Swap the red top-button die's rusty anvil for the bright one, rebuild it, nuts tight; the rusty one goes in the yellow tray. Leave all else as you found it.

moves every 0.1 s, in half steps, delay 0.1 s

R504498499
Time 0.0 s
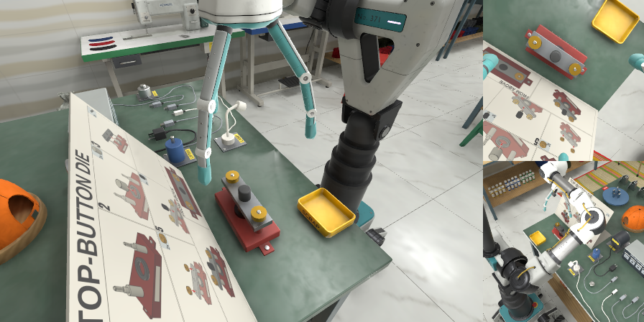C540 R501547322500600500552500415175t500404700i583548700m417548700e477486409

R503504503500520500500t500506500i495497500m505497500
R503516510500550500500t500512500i490494500m510494500
R501526516500578500500t500512500i490494500m510494500
R500532521500594500500t500511500i491495500m509495500e495486526
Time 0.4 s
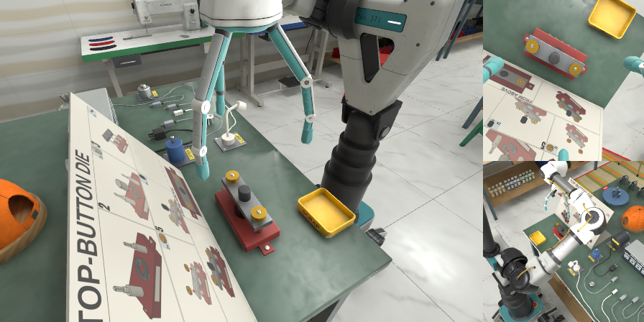C540 R501548322500600500538500408160t500414700i575543700m425543700e477486410

R500532523500598500500t500511500i490495500m510495500
R500534523500600500500t500511500i490495500m509495500
R500534523500600500500t500511500i491495500m509495500
R500536523500600500500t500505501i494496501m507496501e499484523
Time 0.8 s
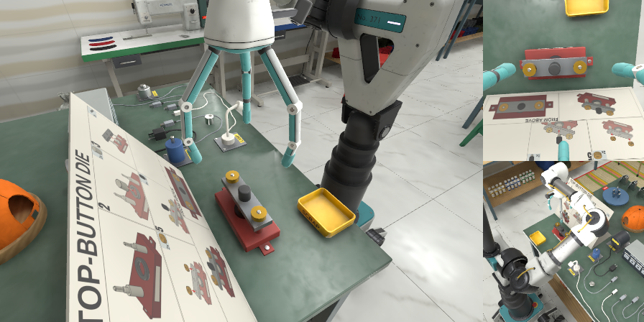C540 R500554326500600500483500401133t500428700i563537700m437537700e476483414

R500534523500598500500t500522500i473484500m528484500e500482523
R502534522500598500500t500502499i498498499m502499499e502482520
R501526518500580500500t500512499i486492499m514492499e503484516
R501516510500550500500t500490499i513507499m487507499e500494508
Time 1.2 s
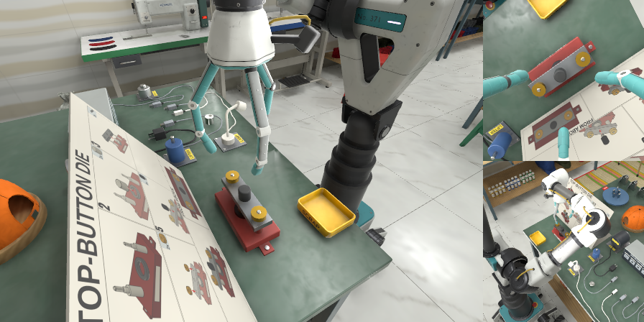C540 R500560330500600500433500426102t500440700i549528700m452528700e477480418

Rt500493500
hold
hold
hold
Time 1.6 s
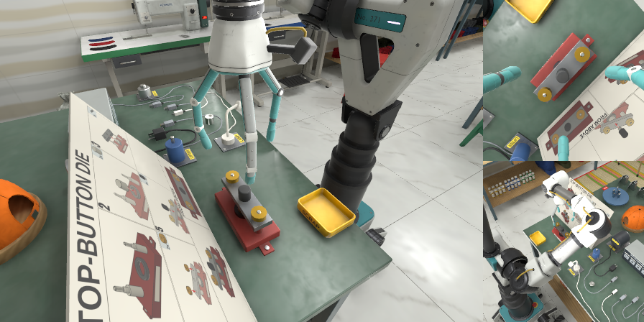C540 R500562331500600500422500437119t500434700i557533699m443533699e477479419

hold
hold
R506496498
hold
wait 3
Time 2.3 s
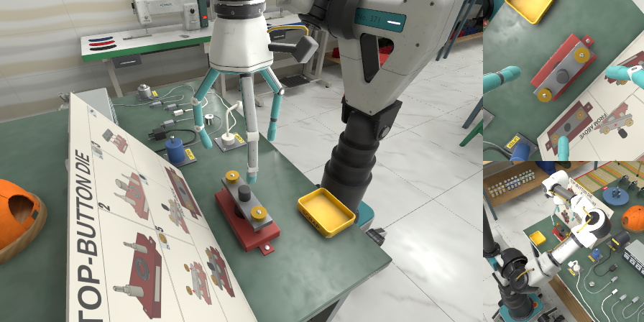C540 R500561331500600500423500437120t500434700i557533699m443533699e477479419

B496504500
B487513500
B476523500
R513496494 B471529499
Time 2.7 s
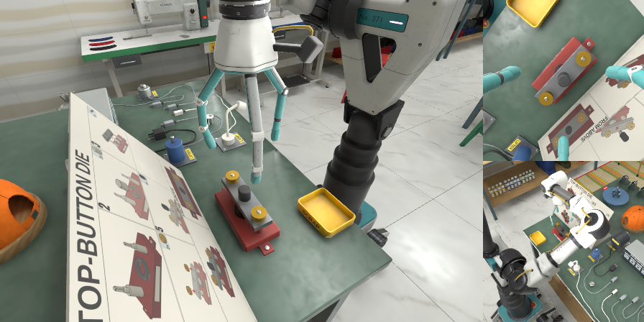C540 R504561331501600499423500437120t500434700i557533699m443533699e480479418

B473527499
B483517500
hold
hold
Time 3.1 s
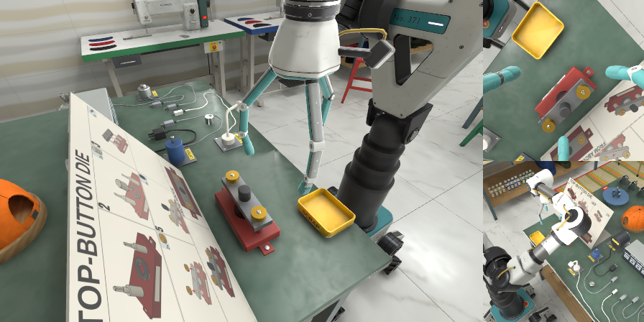C540 R520561325499600501423500437120t500434700i558533699m443533699e495479414

hold
hold
hold
hold
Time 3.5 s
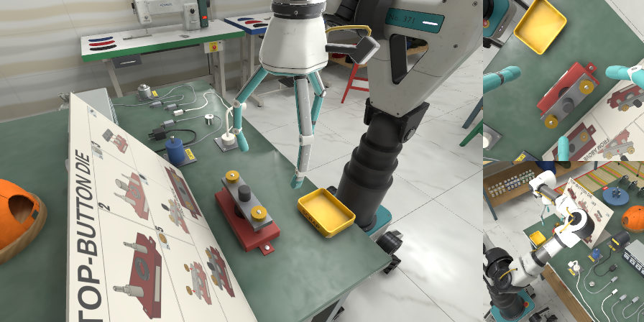C540 R517561328500600500423500437120t500434700i558533699m443533699e494479416

hold
hold
hold
hold
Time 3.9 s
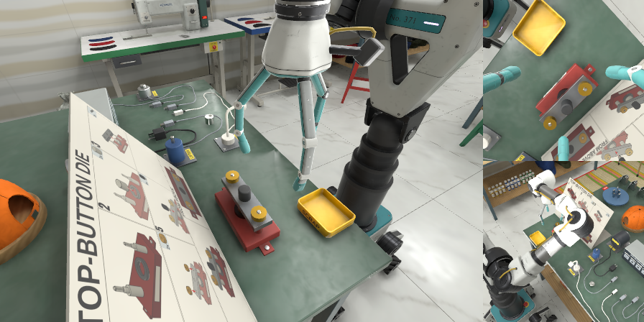C540 R517561327500600500423500437120t500434700i558533699m443533699e494479415

hold
R498508494500520500500t500505500i495497500m505497500
R493518490500540500500t500511500i490495500m510494500
R488528487500556500500t500512500i489494500m511494500
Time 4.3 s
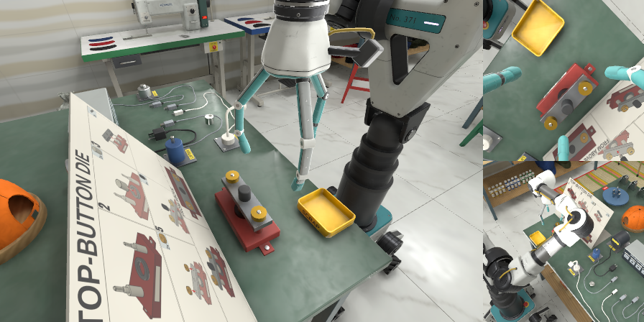C540 R517562326500600500420500441113t500437700i555531699m445531699e494479415

R485530486500562500500t500512500i489494500m511494500
R485530486500564500500t500512500i489494500m511494500e505500488
R485530486500564500500t500512500i489494500m510494500e508496485
R485530486501564502500t500512500i490494500m510494500
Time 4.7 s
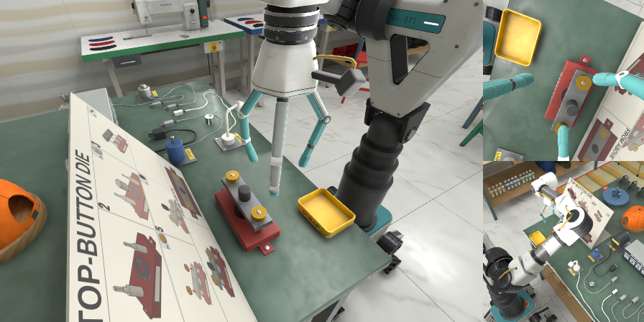C540 R514568324500600500403500476076t500456700i538522699m462522699e495479412

R485532486501562502500t500512500i490494500m510494500
R485532486500562500500t500512500i490494500m510494500
R485532484498562501500t500511500i490494500m510494500
R485530484498564501500t500511498i486492497m514492497
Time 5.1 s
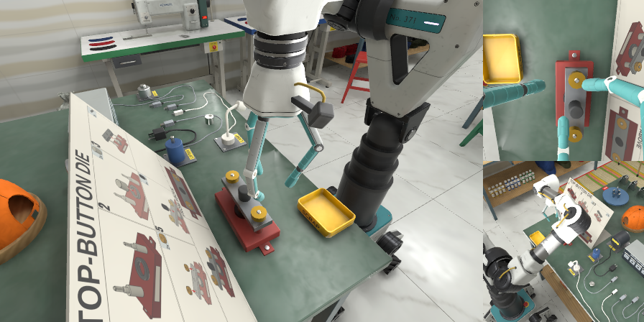C540 R511573322500600500401500513046t500471700i526515699m474515699e496479410

R485530484498562501500t500502500i499500500m501500500e509500481
R485530486500562500500t500505499i495497499m505497499
R487528485500560500500t500498501i503502502m497502502
R493520490500544500500
